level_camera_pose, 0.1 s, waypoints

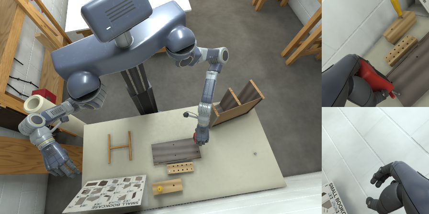R -413 697 38, 23 85 -46, 62 -50 -61, 30, tips 15 24 124, 23 69 125, 6 69 126, -10 40 66, -21 39 59. L 148 1061 238, 0 100 -2, 10 2 100, 33, tips 24 -22 123, 18 -72 126, 3 -68 125, -12 -63 122, -28 -65 110. Base. Camera 2031, -7 91 40, 100 8 0
R397674260523585454562450439030t500500500i500500500m500500500r500500500l500500500 L537765309500600498510502600033t500500500i500500500m500500500r500500500l500500500 B500500500

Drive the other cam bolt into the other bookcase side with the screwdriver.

R397674259524585454562450440030l500500499 L538767310502600499510501600018t498451476i502533487m502515494
